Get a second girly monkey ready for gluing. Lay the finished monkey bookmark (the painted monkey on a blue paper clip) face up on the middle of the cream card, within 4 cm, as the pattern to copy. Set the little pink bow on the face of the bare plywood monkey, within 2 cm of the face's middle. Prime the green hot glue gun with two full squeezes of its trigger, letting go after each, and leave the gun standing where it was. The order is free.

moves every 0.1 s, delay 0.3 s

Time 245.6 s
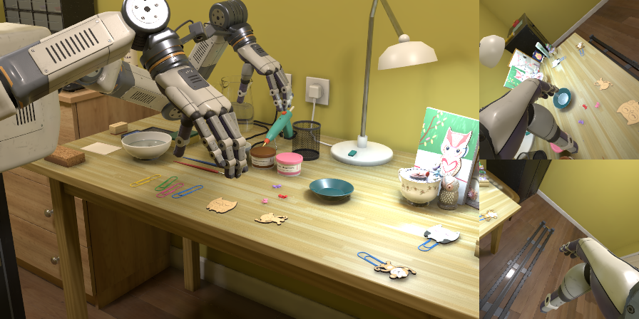C520 R488569449500600500582500442096t515488623i521606624m504606625r487607622l472604602e400546422 L509582580500600500418500558096t515512623i521394624m504394625r487393622l472396602e451593633

hold
R500498500 L500498500
R500493500e500493500 L500493500e500493500
R500486500e500486500 L500487500e500486500
R500480500e500480500 L500480500e500480500
R500476500e500477501 L500475500e502476500
R500473500e500475501 L500473500e502474501
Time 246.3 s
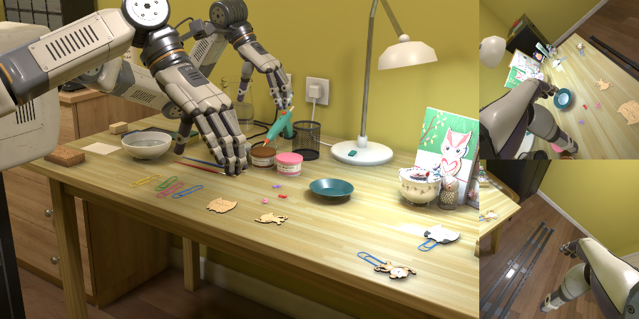C520 R488567449500600500582500442096t515488623i521606624m504606625r487607622l472604602e400546422 L509580579500600500418500558096t515512623i521394624m504394625r487393622l472396602e451592633

R500475500e500477501 L500475500e501476501
R500480500e500480500 L500480500e500480500
R500480500e500480500 L500480500e500480499
R500479500e500479500 L500479500e500479500
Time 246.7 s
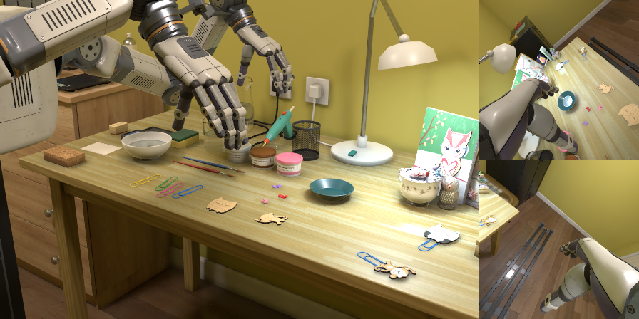C520 R488557449500600500582500442096t515488623i521606624m504606625r487607622l472604602e400536422 L509570579500600500418500558096t515512623i521394624m504394625r487393622l472396602e452583633

R500480500e500479500 L500480500e500480500
R500482500e500481500 L500481500e499481500
R500479500e500479500 L500479500e499479500
R500477500e500477500 L500478500e500477500
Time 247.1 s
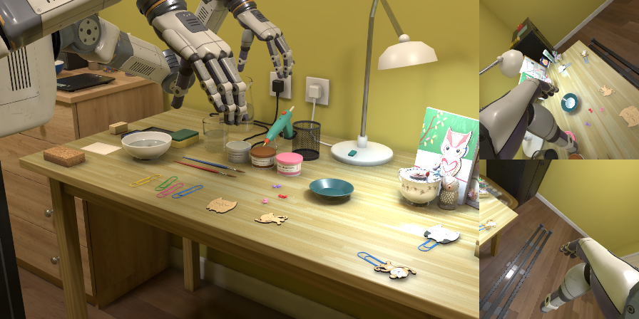C520 R488549449500600500582500442096t515488623i521606624m504606625r487607622l472604602e400528422 L509561579500600500418500558096t515512623i521394624m504394625r487393622l472396602e452574633

R500477500e500478500 L500478500e500478500
R500479500e500479500 L500479500e500479500
R500479500e500479500 L500479500e500479500
R500483500e499481499 L500482500e499482499
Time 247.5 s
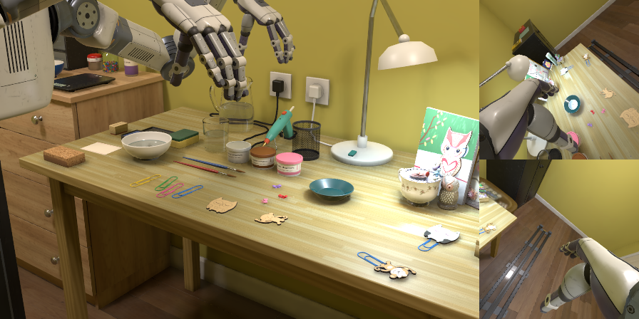C520 R488540449500600500582500442096t515488623i521606624m504606625r487607622l472604602e400519422 L509553579500600500418500558096t515512623i521394624m504394625r487393622l472396602e451566633

R500488500e499485499 L500487500e497486499
R500495500
hold
hold
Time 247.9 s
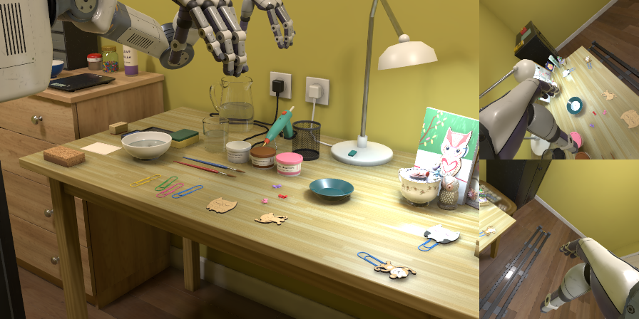C520 R488532449500600500582500442096t515488623i521606624m504606625r487607622l472604602e400511422 L509545580500600500418500558096t515512623i521394624m504394625r487393622l472396602e451557633

hold
hold
B501500500
B507500502
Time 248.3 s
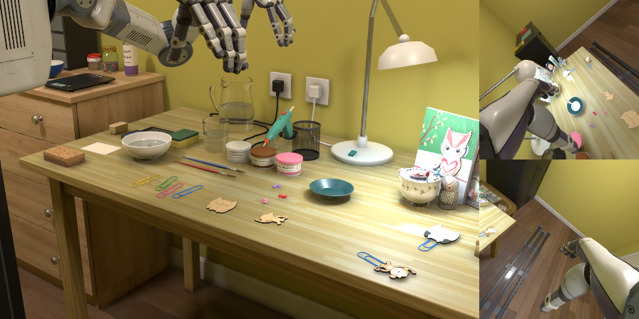C520 R488532449500600500582500442096t515488623i521606624m504606625r487607622l472604602e400509422 L509544579500600500418500558096t515512623i521394624m504394625r487393622l472396602e451556633

B519500505
B534500509
B548499513
B558499516
B563499517
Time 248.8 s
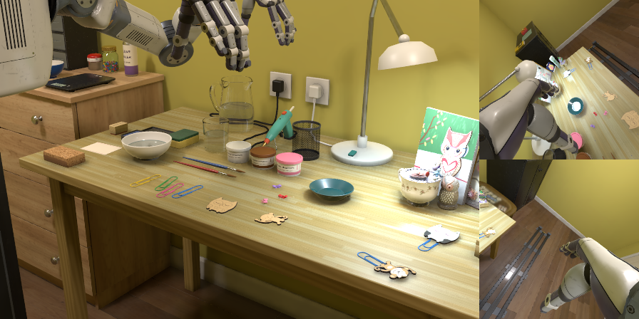C520 R490531449500600500582500443096t515488623i521606624m504606625r487607622l472604602e403509420 L511544579500600500418501557096t515512623i521394624m504394625r487393622l472396602e453556632

B565498517
B564496517
B559496516
B550496514
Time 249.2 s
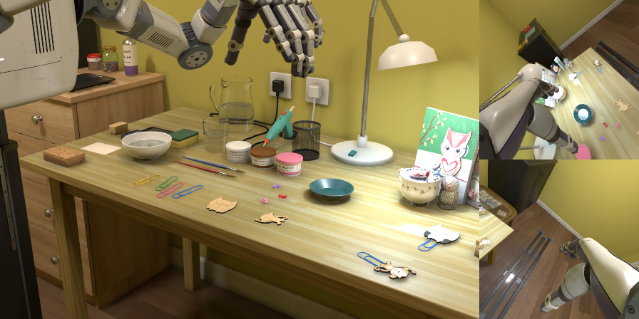C520 R512532441500600500584500446096t515488623i521606624m504606625r487607622l472604602e426509409 L528544572500600500416500554096t515512623i521394624m504394625r487393622l472396602e466556623

R499499500 B538497511
B525498507
B511499503
hold
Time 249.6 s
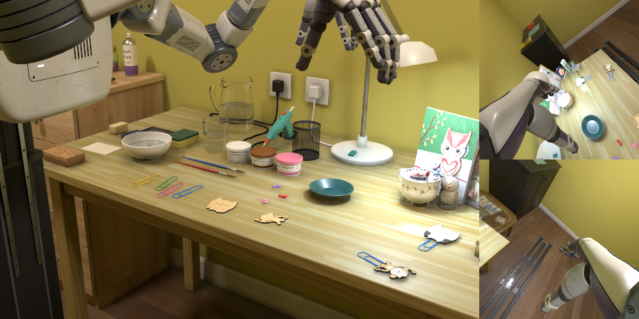C520 R536532432500600500587500450096t515488623i521606624m504606625r487607622l472604602e450509397 L546545564500600500413500550096t515512623i521394624m504394625r487393622l472396602e482556613

hold
hold
hold
hold
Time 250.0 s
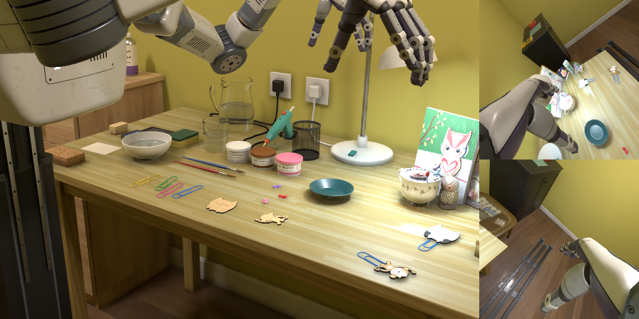C520 R542532431500600500587500451096t515488623i521606624m504606625r487607622l472604602e457509394 L550544563500600500413500549096t515512623i521394624m504394625r487393622l472396602e486556610

hold
hold
hold
hold
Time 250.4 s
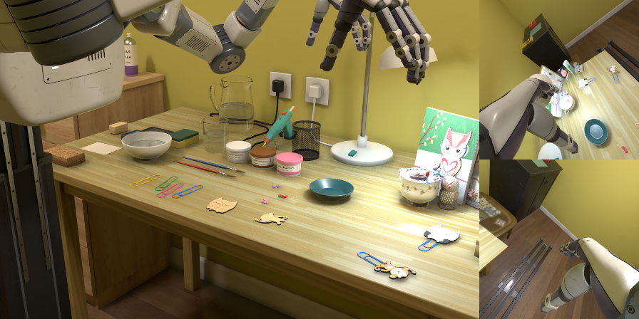C520 R542532431500600500587500451096t515488623i521606624m504606625r487607622l472604602e457509394 L550544563500600500413500549096t515512623i521394624m504394625r487393622l472396602e486556610

hold
Lm500501500
Li498500500m500515500r500508501l500501501
Li496500500m500547485r500538496l502520507
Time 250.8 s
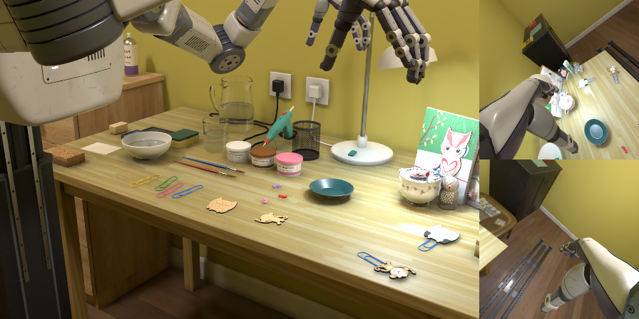C520 R542531431500600500587500451096t515488623i521606624m504606625r487607622l472604602e457509394 L549544563500600500413500549096t515512623i521394624m504394625r487393622l472396602e486556610

Li495500500m501555465r502563471l505552498
Lm502543453r502555450l507563471
Li498500500m502519463r502528451l505543452
Lr501505472l502514460
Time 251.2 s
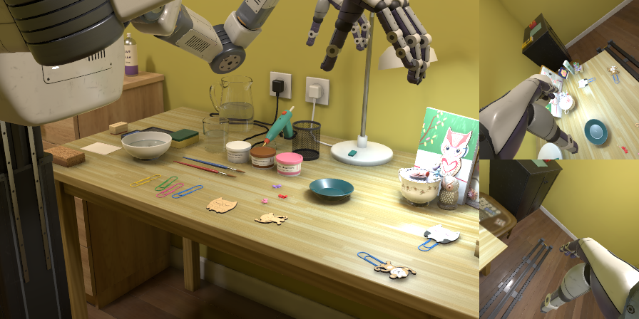C520 R542531431500600500587500451096t515488623i521606624m504606625r487607622l472604602e457509394 L550544563500600500413500549093t515512623i519394624m504413624r487406623l472400605e486556610

Ll500500482
Lr500499497
L498504500500502500500t500489501i499511501r500500498l501500498
L495512500500505500500e489505504
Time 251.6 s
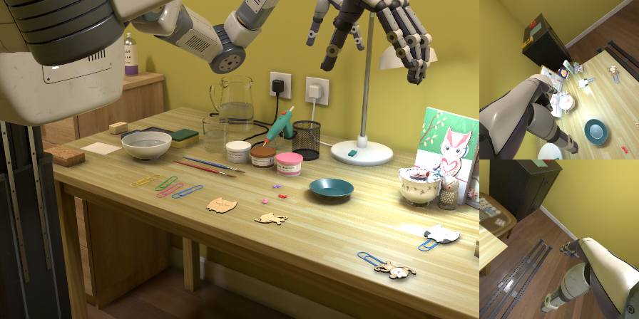C520 R542531431500600500587500451096t515488623i521606624m504606625r487607622l472604602e457509394 L550544563500600500413500549071t515512623i516395624m506456576r490460569l478462565e486556610

L490522499500509500500t500487501i500513501e482512503
L486530500500512500500t500490497i500513490e478521499
L484536500500515500500t500488490i500513486
L482541499500517500500t501487483i501511483
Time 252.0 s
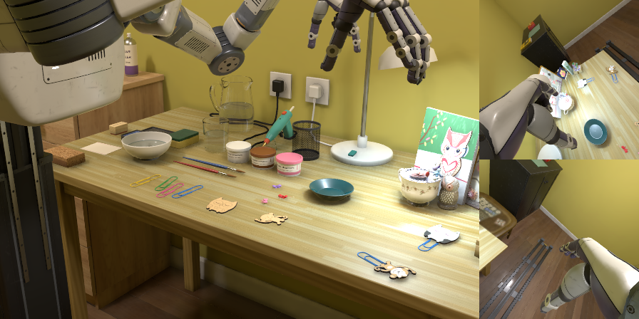C520 R542531431500600500587500451096t515488623i521606624m504606625r487607622l472604602e457509394 L549546563500600500414500551058t515504624i515404625m506457574r490460566l479461560e484557610

L481543498500518500500t501491485i502509490
L480545499500518500500t501490491i501503496
L479544499500518500500t500496497i501504500
L480544499500518500500t500495499i500503500
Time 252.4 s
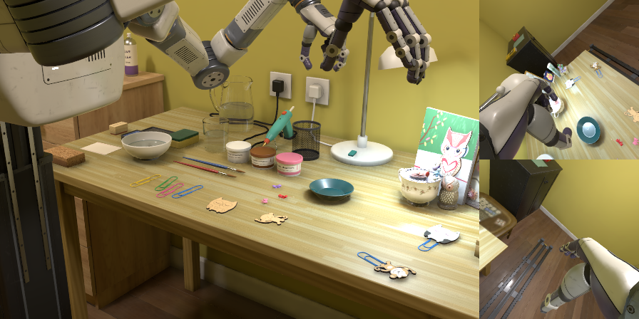C520 R542531431500600500587500451096t515488623i521606624m504606625r487607622l472604602e457509394 L543560562500600500426500567035t516489616i515420612m506457574r490460566l479461560e474567609

L480544499500519501500t499500499i500503499
L480544499500519501500t500494499i501506498m500500498r500500498l500499498
L481544499500518500500t500501500i500502500m500499500r501500500l500499500
L480545499500518500500t501496499i501505499m500500498r500500499l500500499
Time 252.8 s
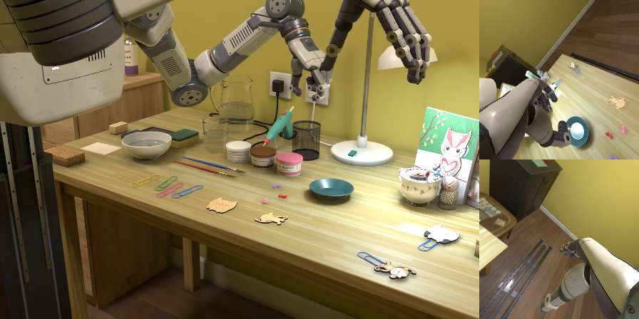C520 R542531431500600500587500451096t515488623i521606624m504606625r487607622l472604602e457509394 L534578562501600500446500584024t517481607i517426608m506457574r490460566l479461560e461577605

L480544500500518500500t500502500i500499501m500500501r500500501l500500501
L480543499500518500500t500500501i499497500
L481543499500518500500t500501501i499496501
L482541499500517500500
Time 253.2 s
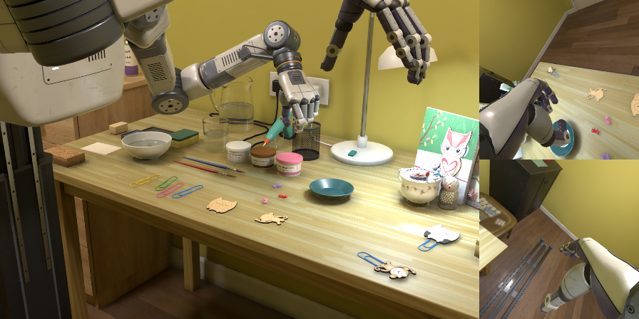C520 R542531431500600500587500451096t515488623i521606624m504606625r487607622l472604602e457509394 L526597561500600500470500595020t516478606i517431607m506456574r490460565l479461559e450581603

L484538499500516500500
L486532499500513500500
L489525500500511500500e495502496
L491519500500508500500
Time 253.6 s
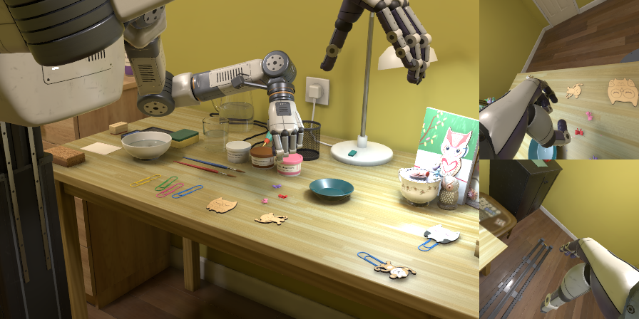C520 R542531431500600500587500451096t515488623i521606624m504606625r487607622l472604602e457509394 L518614561500600500495500600021t517478607i517428607m506457574r490460566l478461559e443582602

L495513500500505500500
L498506500
L500501500500501500500
hold
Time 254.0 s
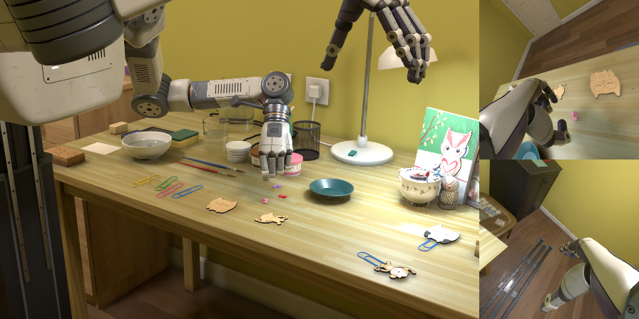C520 R542531431500600500587500451096t515488623i521606624m504606625r487607622l472604602e457509394 L513625561500600500511500599021t517478607i517428608m506457574r490460566l478461559e441582600

hold
L500509500
L500517500
L500522500
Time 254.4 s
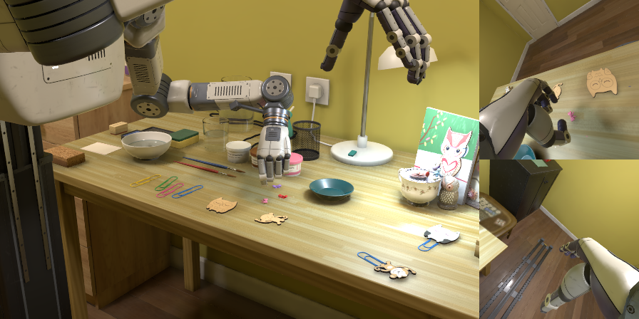C520 R542531431500600500587500451096t515488623i521606624m504606625r487607622l472604602e457509394 L513627561500600500513500599021t517478607i517428608m506457574r490460566l478461559e441582600

L500522501
L500520500
L500516500
L500512500
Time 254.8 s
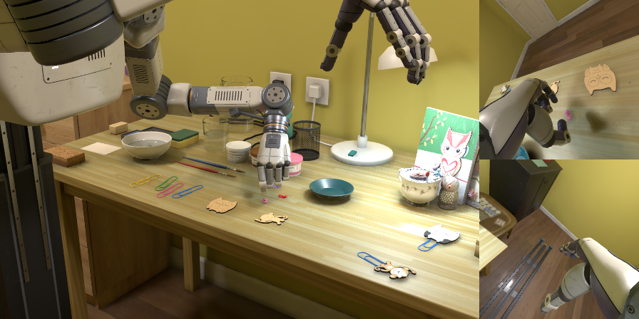C520 R542531431500600500587500451096t515488623i521606624m504606625r487607622l472604602e457509394 L513632561500600500513500599021t517478607i517428608m506457574r490460566l478461559e441583599

L500509500
hold
L500502500
hold
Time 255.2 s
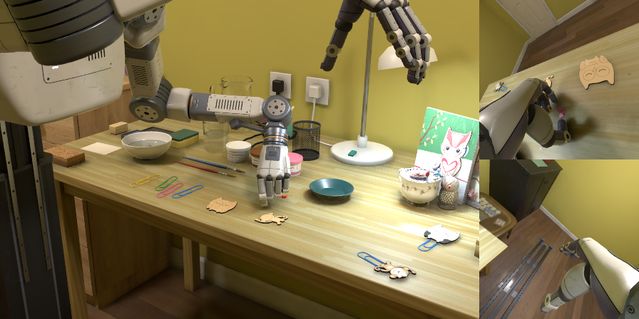C520 R542531431500600500587500451096t515488623i521606624m504606625r487607622l472604602e457509394 L513639561500600500513500599021t517478607i517428608m506457574r490460566l478461559e441585598

Li500500501
Lt500495500i500504501
hold
Li501504501
Li501504501
Li501504501
